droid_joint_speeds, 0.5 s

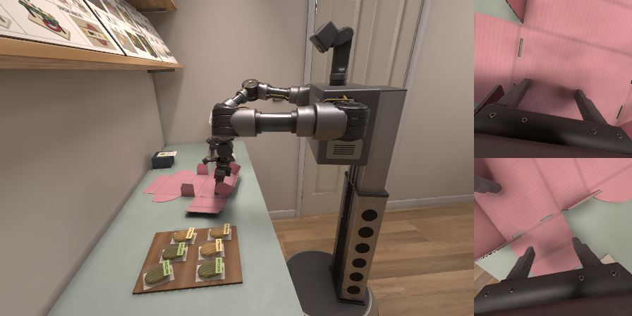R joints 100 18 -120 83 -57 10 -98, 605 -160 66, 9 10 -99, 96 -27 6, 74. L joints 91 3 -113 86 -66 -10 -6, 555 45 16, 22 0 -98, 2 -100 0, 89. Torso joints 755. Base. Camera 278 968 552, 18 -91 -37, -98 -17 -5

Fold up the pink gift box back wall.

[-0.21, -0.77, -0.65, -1.47, -0.01, 0.99, -0.93, 0.02, 0.00, 0.00, 0.00, 0.00, 0.00, 0.00, 0.01, 0.18, 0.000, 0.000, 0.000, 0.000]
